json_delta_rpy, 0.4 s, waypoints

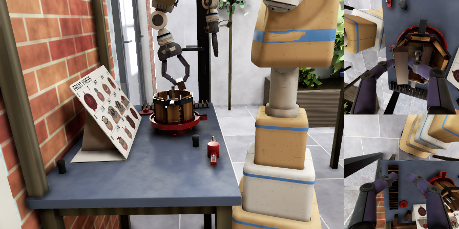R 313 -243 276, -12 5 -99, -29 95 8, 17, tips 0 -17 146, 0 17 146. L 384 101 217, -26 -9 -96, 89 36 -28, 22, tips 0 19 146, 0 -19 146. Base. Camera 25 1108 441, 35 -88 -32, -94 -35 -5

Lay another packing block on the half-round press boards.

{"right": {"position": {"x": -0.1, "y": 0.4, "z": 0.0}, "thumb": {"thumb_x": 0.0, "thumb_y": 0.2, "thumb_z": -0.1}, "index": {"index_x": 0.0, "index_y": 0.1, "index_z": -0.1}}, "left": {"position": {"x": 9.3, "y": -9.9, "z": -12.4}, "rotation": {"roll": -0.5, "pitch": -0.3, "yaw": 0.3}, "grip": 0.06, "thumb": {"thumb_x": 0.0, "thumb_y": -16.5, "thumb_z": -6.3}, "index": {"index_x": 0.0, "index_y": 24.1, "index_z": -10.0}}, "base": {"forward": 0.0, "left": -0.1, "turn_left": 0.0}}
